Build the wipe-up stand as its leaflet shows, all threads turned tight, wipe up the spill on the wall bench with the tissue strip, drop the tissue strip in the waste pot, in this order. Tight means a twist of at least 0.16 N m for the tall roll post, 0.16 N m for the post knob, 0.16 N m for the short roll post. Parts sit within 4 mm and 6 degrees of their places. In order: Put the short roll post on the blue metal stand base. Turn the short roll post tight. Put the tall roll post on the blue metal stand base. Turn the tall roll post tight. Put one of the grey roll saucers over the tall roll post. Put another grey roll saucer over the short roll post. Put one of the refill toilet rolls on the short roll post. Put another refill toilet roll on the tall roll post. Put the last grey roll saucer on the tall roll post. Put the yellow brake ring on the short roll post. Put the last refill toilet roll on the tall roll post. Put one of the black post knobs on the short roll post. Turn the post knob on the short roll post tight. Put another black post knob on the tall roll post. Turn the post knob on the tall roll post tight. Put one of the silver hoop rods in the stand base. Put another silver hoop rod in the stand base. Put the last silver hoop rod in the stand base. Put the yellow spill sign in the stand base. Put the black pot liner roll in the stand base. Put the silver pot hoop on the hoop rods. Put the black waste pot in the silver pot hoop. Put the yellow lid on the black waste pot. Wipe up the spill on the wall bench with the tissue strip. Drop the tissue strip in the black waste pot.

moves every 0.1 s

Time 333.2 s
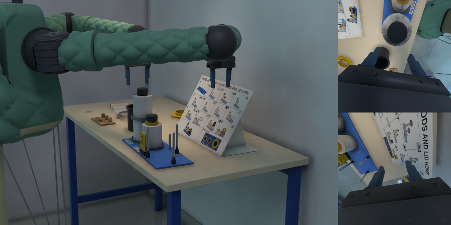C514 R556606787500600500594500535058e538544662 L467611824500600500407500462076e371549906

R502479509500499500500 L491520553
R507477522 L491519553
R513481535500499500500 L491520554
R516490546500498500500 L491520554e469512507
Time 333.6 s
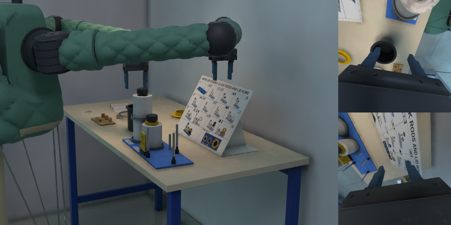C514 R559599796500600500593500536058e539542670 L464620846499600499407499463076e355554910

R519498551 L491521555e473509505
R518505550500498499500 L491519553501501499500
R519507550500498499500 L491519553
R519508550500498499500 L491519553
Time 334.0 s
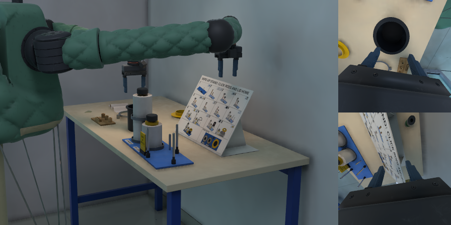C514 R568600817500600499592501538058e539542692 L460629869500600500407500464076e342557912

R519509551501498499500 L491519553500500500500
R518514548501498499500 L492519552e487507501
R518519546501498499500e487515566 L492519553
R516530539500498499500 L492519553501501500500
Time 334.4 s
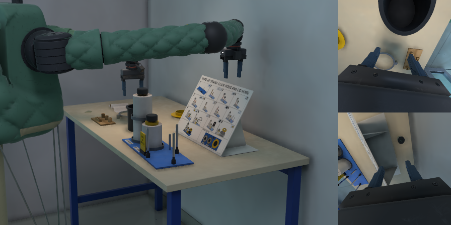C514 R575606837500600500591501541058e536546716 L457638892500600499407500464076e334560913

R513539531500498499500 L492520553
R508548519501498499500 L492522550
R505551510501498499500 L493523548
R503550503501498500500 L494527541
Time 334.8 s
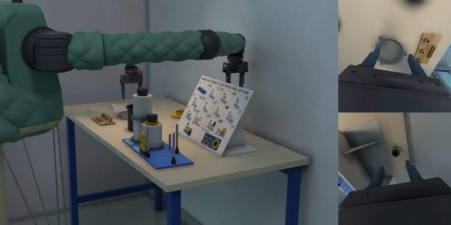C514 R579624848500600500590500544058e533555729 L454647913500600499406499465076e329564913

R501546501500498500500 L495530533e511513499
R501535499 L497528519
R500527498500499499500 L498524509501501500500
R499517498 L499517503
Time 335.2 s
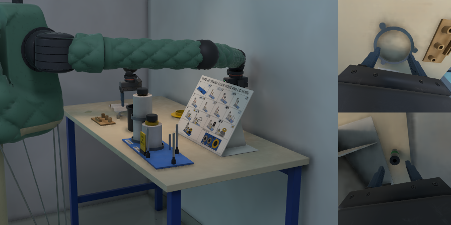C514 R580641848500600499589500546058e531564731 L452660924499600500406499465076e330568913

R499509498 L499509500
R499504498 L500503500
L500500499
hold
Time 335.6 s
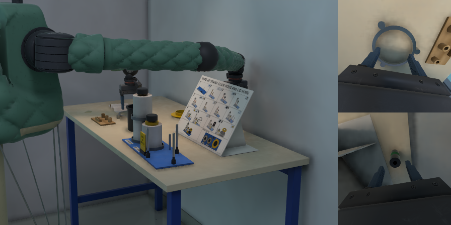C514 R580644848500600499589500546058e531565732 L452663924500600500406500466076e331570912

R500498499
hold
hold
R500498498 L500497498
R501498497 L501497497
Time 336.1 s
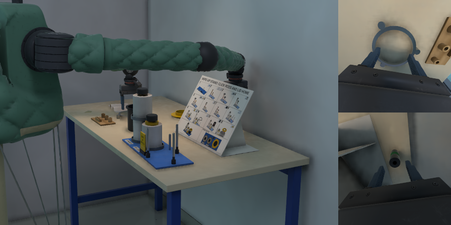C514 R580644848500600499589500546058e531565732 L452663924500600500406500466076e331570912

hold
hold
hold
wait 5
R499512499
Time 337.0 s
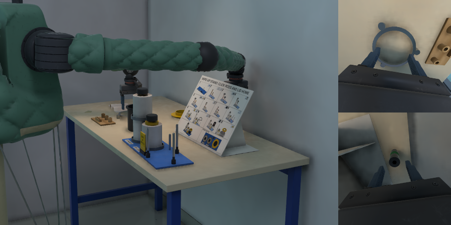C514 R580644848500600500589500546058e531565732 L452663924500600500406500466076e331570912

R498524499
R498525499 L500498499
R499516499501500500500
R499508499
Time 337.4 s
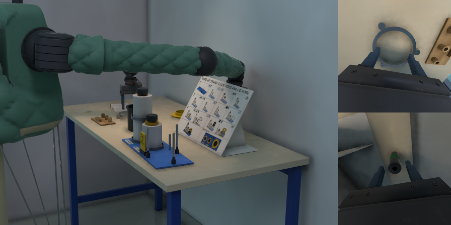C514 R580653848500600500589500546058e530570733 L452663924499600500406500466076e331570912

hold
hold
R500498498500500500460
R500499498500500500460
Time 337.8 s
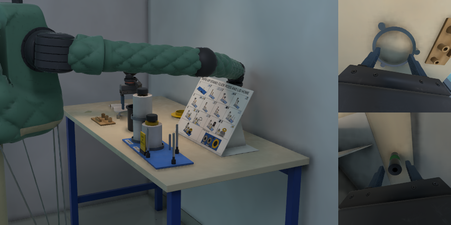C514 R580654848500600500589500546050e530571733 L452663924500600500406500466076e331570912

R500499498500500500460
R499498499500500500468
hold
hold
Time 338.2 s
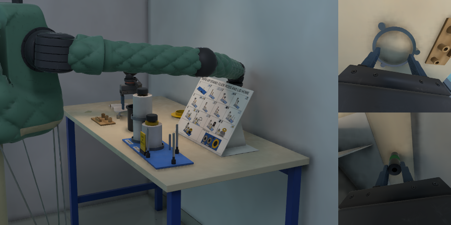C514 R580654848500600500589500546032e530571733 L452663924500600500406500466076e331570912

R500498498
hold
hold
R499487498
R499474498
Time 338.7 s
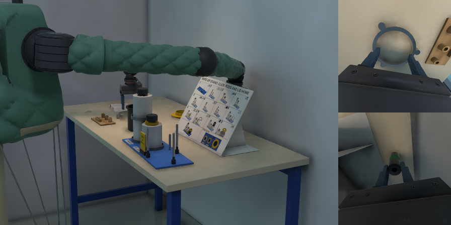C514 R580651848500600500589500546032e530570733 L452663924499600500406500466076e331570912

R500459499500499500500
R499452499
R500445499500499500500e497477511
R500442498500499500500
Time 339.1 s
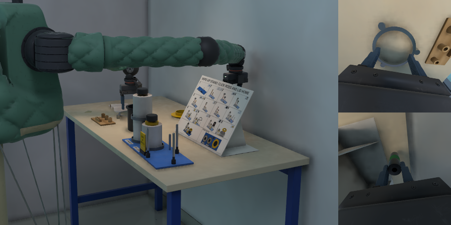C514 R580631848500600500588500547032e532560730 L452663924500600500406500466076e331569912

R500442498
R500443498500499501500
R500442498500498500500
R499442498
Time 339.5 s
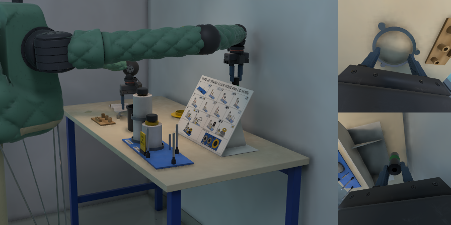C514 R580608848500600500587500549032e532549729 L452663924500600500406500466076e331569912

R498440498500499500500
R495443496
R488448488500499500500
R480456479500498500500
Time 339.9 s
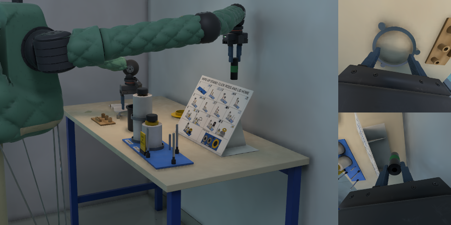C514 R577586846501600500587499550032e532538726 L452663924500600500406500466076e331569912

R470472468
R463489462500499501500e509497465
R460502460500499501500e509503463
R459509460e508507464
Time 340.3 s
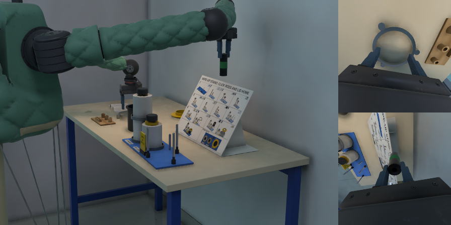C514 R562582831501600500586499552032e536533707 L452662924500600500406500466076e331569912

R460514461500499501500e507510466
R460515461e505509466
R460515461500499501500
R459515460499499501500
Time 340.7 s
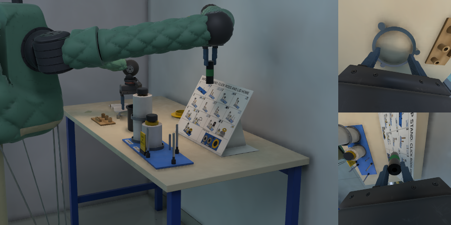C514 R545588815501600500585499553032e539536689 L452663924500600500406500466076e331570912

R460514460
R460514460500499501500
R459515460500498501500e500508471
R460514461
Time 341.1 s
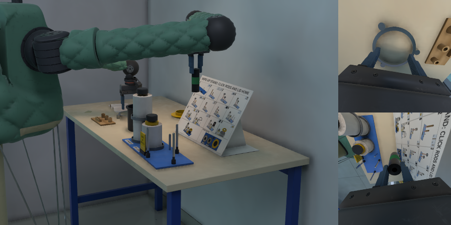C514 R529594799501600500584499555032e539538674 L452662924500600500406500466076e331570912

R460514461
R460516461500499501500
R461521463e498512476
R464526466500499501500e498513480
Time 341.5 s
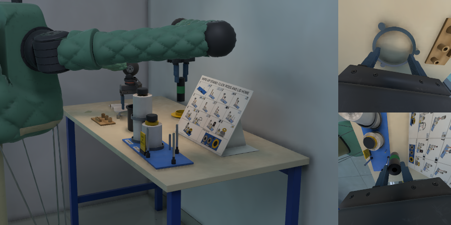C514 R513602784500600501583499556032e538542661 L452662924500600500406500466076e331570912

R470536471e499518485
R477543478500499500500e500521491
R484547485e501522498
R491543491500499500500e501521503
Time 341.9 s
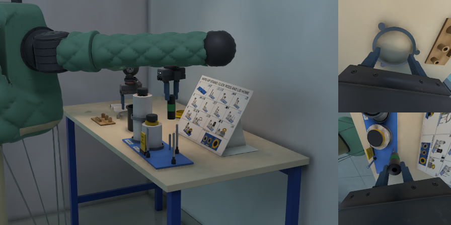C514 R504620776500600500582500557032e537549655 L452662924499600500406500466076e331570912

R495536494e501518503 Le506505499
R497526497500499500500e502515504
R499516498e502509505
R499512498e501507505
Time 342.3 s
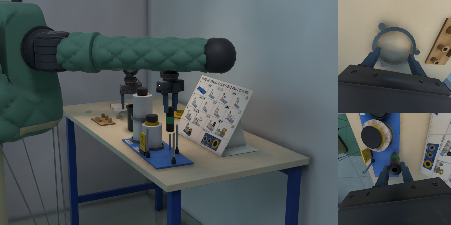C514 R504630775500600500582500558032e538554655 L452662924499600500406500466076e331570912

R499504499
hold
hold
hold
hold
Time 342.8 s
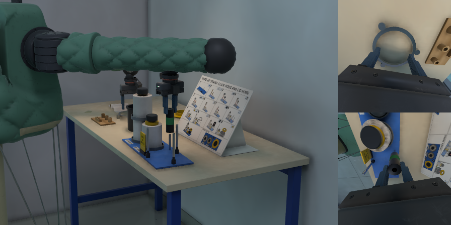C514 R503631775500600500582500558032e538554656 L452663924500600500406500466076e331570912

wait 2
R500499500
hold
R499499499
hold
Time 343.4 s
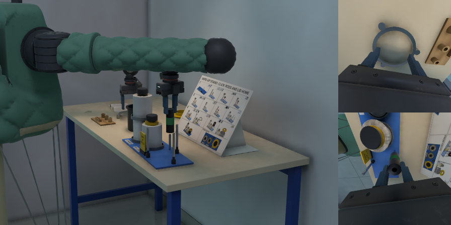C514 R503632776500600500582500558032e538555656 L452663924499600500406500466076e331570912

hold
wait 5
R500501500
R500505500
R500511500
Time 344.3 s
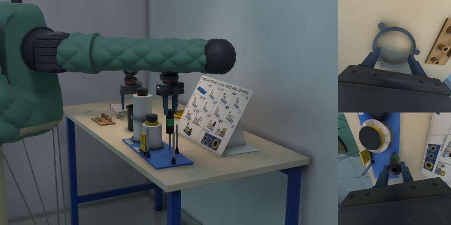C514 R504633776500600500582500558032e538555656 L452663924500600500406500466076e331570912

R499516499
R499523499
R499528499
R499530499
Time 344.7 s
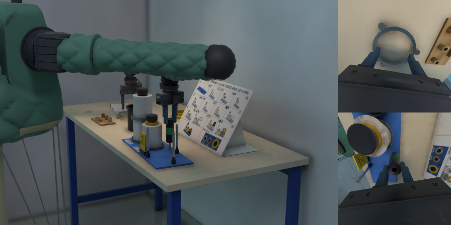C514 R503644776500600500582500558032e538560657 L452663924500600500406500466076e331570912

R500526499e501513508
R500519499e501508508
R500511499
R499505499
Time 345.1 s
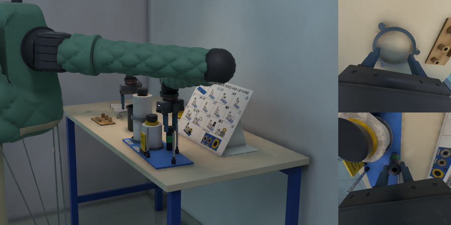C514 R504651776500600500582500558032e538563659 L452663924500600500406500466076e331570912

hold
hold
R499499499500500501517
hold
hold
